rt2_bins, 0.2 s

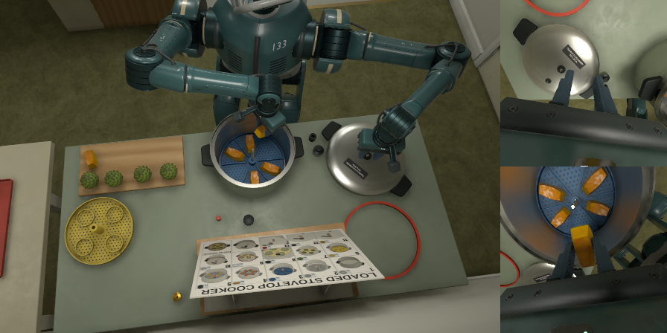R 308 49 1010, 0 -1 -100, -71 -70 1, 30. L 359 361 1020, 0 -1 -100, 1 -100 1, 32. Base. Camera 777 60 1962, -34 -4 -94, -13 99 1

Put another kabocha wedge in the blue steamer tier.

0 127 136 101 129 127 126 208 128 128 128 128 128 128 182 128 128 128
